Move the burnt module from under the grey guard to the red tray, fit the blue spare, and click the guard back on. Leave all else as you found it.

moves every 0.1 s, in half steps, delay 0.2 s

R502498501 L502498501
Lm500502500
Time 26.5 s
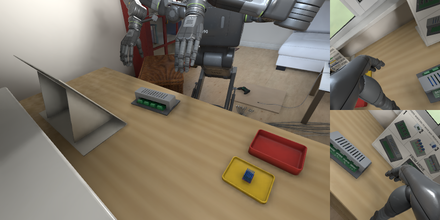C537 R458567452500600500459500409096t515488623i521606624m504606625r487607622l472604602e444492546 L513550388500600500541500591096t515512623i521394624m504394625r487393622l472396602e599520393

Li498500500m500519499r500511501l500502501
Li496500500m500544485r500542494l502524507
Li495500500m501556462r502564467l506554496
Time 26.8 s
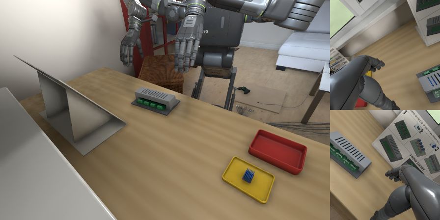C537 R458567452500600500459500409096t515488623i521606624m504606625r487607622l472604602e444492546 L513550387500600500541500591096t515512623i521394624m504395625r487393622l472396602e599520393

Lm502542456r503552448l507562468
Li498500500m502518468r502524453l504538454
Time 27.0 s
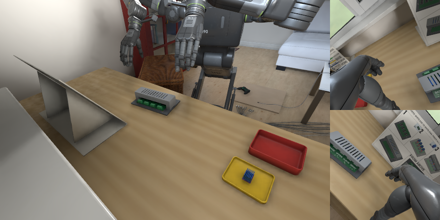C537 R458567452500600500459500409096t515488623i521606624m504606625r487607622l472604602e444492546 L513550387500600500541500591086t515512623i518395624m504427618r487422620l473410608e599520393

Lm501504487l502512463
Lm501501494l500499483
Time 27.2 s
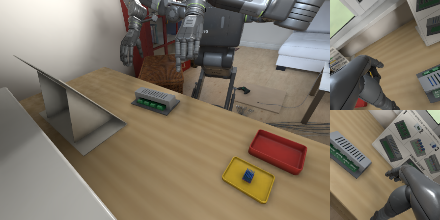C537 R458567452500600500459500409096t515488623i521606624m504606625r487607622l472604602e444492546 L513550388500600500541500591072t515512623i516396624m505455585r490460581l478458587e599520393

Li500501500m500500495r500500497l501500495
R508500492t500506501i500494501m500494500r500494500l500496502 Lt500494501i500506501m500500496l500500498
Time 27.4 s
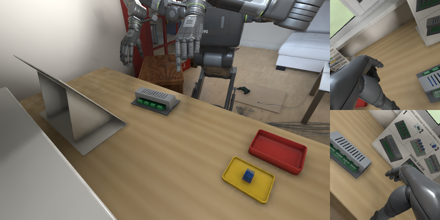C537 R458567452500600500459500409096t515488623i521606624m504606625r487607622l472604602e444492546 L513550388500600500541500591072t515512623i516395624m506456579r490460568l478461563e599520393

R515504477500502500500t500511501i500489501m500488500r500488500l500491504 Lt500489501i500511501
R523510454500506500500t500511501i500488501m500488500r500488500e493470421 L504498501t500488501i500515501
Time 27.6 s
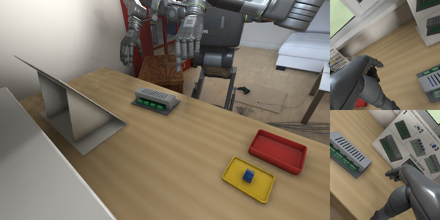C537 R458567452500600500459500409096t515488623i521605624m504606625r487607622l472604602e444492546 L513550388500600500541500591071t515512623i516396624m506456575r490460567l479461561e599520393

R533516432499508502500t500512500i500488500m500488500r500488500e501452382 Lt500487500i500514500
R544520415499508502500t500503500i500499500m500499500r500494500l501495502 Lt500487500i500513500
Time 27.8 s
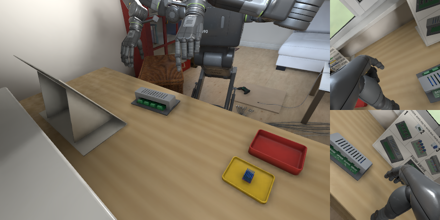C537 R459568449501600500458500409086t515496624i521597626m504598625r488598622l472598605e443491542 L513550388500600500541500591059t515504624i516404625m506456574r490460566l478461560e599520393

R551524404500508500500t500514501i500494501m500496500r500494500l501494503 Lt500487500i500513500
R552526402498510499500t500503500i500499500r500499500l501493503e509506355 Lt500487500i500512500
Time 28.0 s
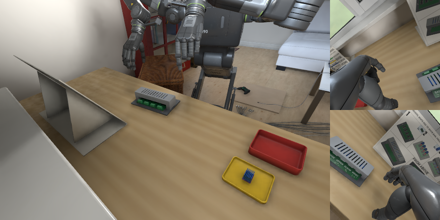C537 R463570441500600501455500411073t515502624i521590626m504591625r488591622l472595606e443486530 L513550388500600500541500591047t515497624i516413625m506456574r490460566l478461560e599520393

R552528402498512499500t500504500i500497500m500495500r500497500e501540368 Lt500489500i500505500
R549532406498510499500i500499499m500495500e497562383 Lt500501500
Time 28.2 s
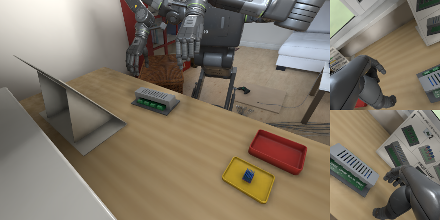C537 R468573431500600501452501412068t515507625i521589626m504591625r488589622l473592608e445482514 L513550387500600500541500591035t515489624i516421625m506456574r490460566l478461560e599520393

R545536411498506499500i500497500e506560396 Lt501491499i501512498m500500499r500499499l501500498
R537534427t501516499i500493500m500496500r500499500e508560417 Lt500501500i500502500m500501500r500499500l501500499
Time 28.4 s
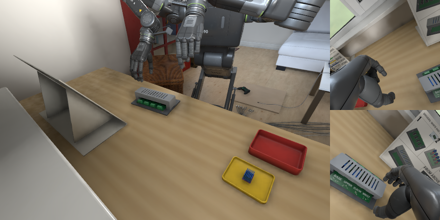C537 R473576421500600501449501414066t515508625i521588626m504588625r488588622l473588609e445486500 L513550388500600500541500591026t515482624i516425625m506456574r490460566l478461560e599520393

R526528449t500500499i500498500m500499500e508548442 Lt500497500i500502500m500501500
R514516473t500497500 Li499495501m500500501r500500501l500500501
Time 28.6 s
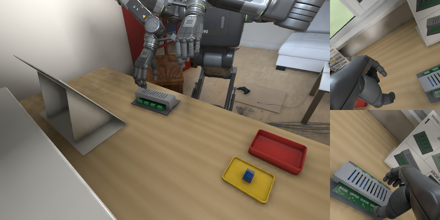C537 R478581412500600501447501415063t515508625i521586626m504586625r488587622l473588609e446492488 L513550388500600500541500591022t516481624i516430625m506456574r490460565l479461559e599520393

R507504489m500501500
R502500499
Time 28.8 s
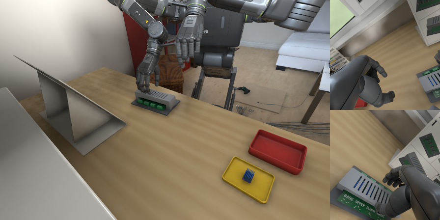C537 R480583407500600501447501415055t516514624i521584626m504585625r488587622l473588609e446497482 L513550387500600500541500591023t516481624i516428625m506457574r490459566l479461559e599520393

Rt500499500i500501500
hold
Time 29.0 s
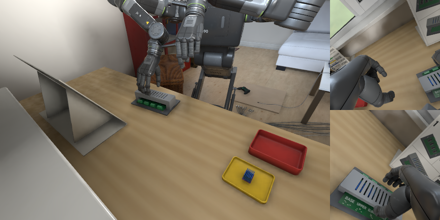C537 R480584406500600500447500415062t515508625i521585626m504585625r488586622l473588609e447498480 L513550388500600500541500591024t515481624i515427625m506457575r490460566l479461560e599519393

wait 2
R501496502
R503494503 L503496503
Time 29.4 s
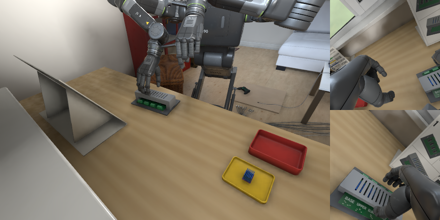C537 R480584406500600500447500415063t515508625i521586626m504585625r488586622l473588609e447498480 L513550388500600500541500591024t515481624i515427625m506457575r490460566l478461560e599519393

R503496503500502500500
R502496501 L504496501
hold
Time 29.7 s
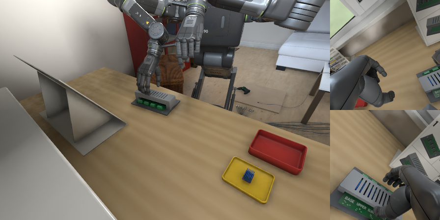C537 R480584406500600500447500415063t515508625i521586626m504585625r488586622l473588609e447498480 L513550388500600500541500591024t515481624i515427625m506457575r490460566l478461560e599519393

hold
R501508502
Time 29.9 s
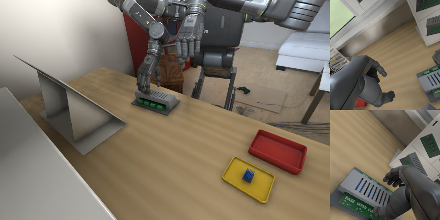C537 R480584407500600500447500416063t515508625i521586626m504585625r488586622l473588609e447498480 L513549388500600500541500591024t515481624i515427625m506457575r490460566l478461560e599519393

R501520502
R501526502
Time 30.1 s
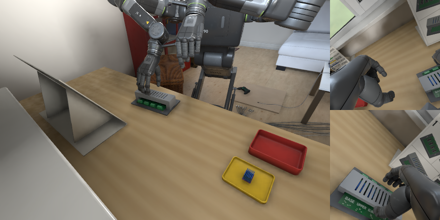C537 R480584406500600500446500416063t515508625i521586626m504585625r488586622l473588609e447498480 L514549388500600500541500591024t515481624i515427625m506457575r490460566l478461560e599519393

R502526501t500502500i500498500m500497500r500497500l500498500
R502522501t500505500m500498500l500497500
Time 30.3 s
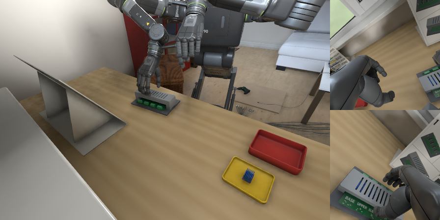C537 R480586407500600500446500416063t515508625i521586626m504585625r488586622l473588609e447499480 L514549388500600500541500591024t515481624i515427625m506457575r490460566l478461560e599519393

R502520501t501520498i500490499m500495499r500497500
R502510501t500503500i500499500m500499500
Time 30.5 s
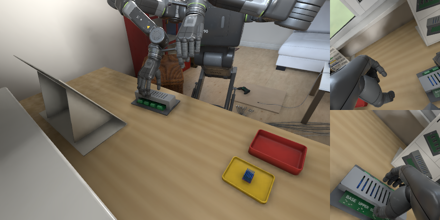C537 R480589406500600500446500416062t515508625i521585626m504585625r488586622l473587610e447501479 L514549388500600500541500591024t515481624i515427625m506457575r490460566l478461560e599519393

Rt500498500i500501500
Rt500495500
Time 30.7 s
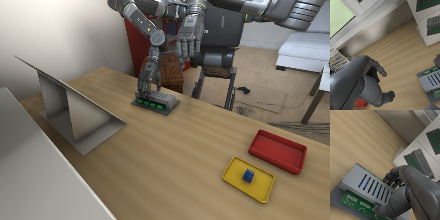C537 R480591406500600500447500415054t515513624i521582625m504583625r488584622l473585610e447502478 L514549388500600500541500591024t515481624i515427625m506457575r490460566l478461560e599519393

Rt500499500i500496500m500497500r500497500l500498500
R501498502i500490500m500491500r500492500l500493500
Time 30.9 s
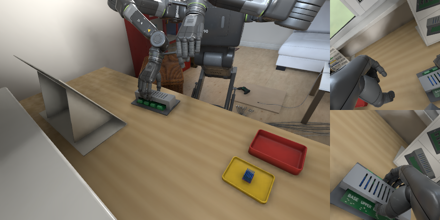C537 R480592407500600500446500416054t515513624i521582625m504582625r488583622l473585609e447502477 L514549388500600500541500591024t515481624i515427625m506457575r490460566l478461560e599519393

Rt500505500i500498500m500499500r500494500l500494500
Rt501523497i500492499m500496499r500495500l500495500
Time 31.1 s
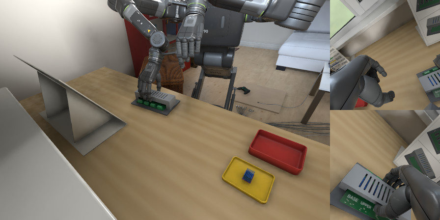C537 R480592406500600500446500416056t515511624i521582625m504582625r488583622l473584609e447503477 L514549388500600500541500591024t515481624i515427625m506457575r490460566l478461560e599519393

Rt503540489i499483496m500492497r500495499
Rt505549481i499474493m500487496r500492498
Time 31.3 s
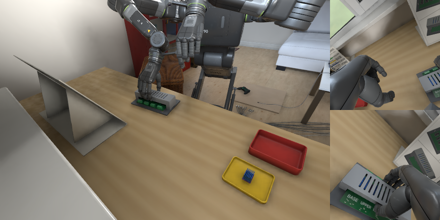C537 R480592406500600500446500416050t515512624i521577626m504578626r488577622l473579610e447503477 L514549388500600500541500591024t515481624i515427625m506457575r490460566l478461560e599519393

hold
R500492500t505549480i499472492m500484496l500497500
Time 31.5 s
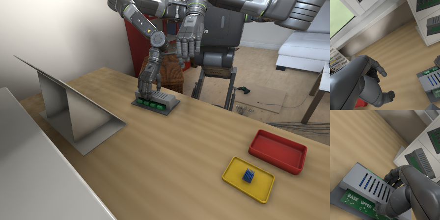C537 R480592407500600500447500415047t515516624i521578625m504578625r488578622l473578610e447503477 L514549388500600500541500591024t515481624i515427625m506457575r490460566l478461560e599519393

R500486500
R501478498t505548480
R500470500t505545482i500474493m501486496
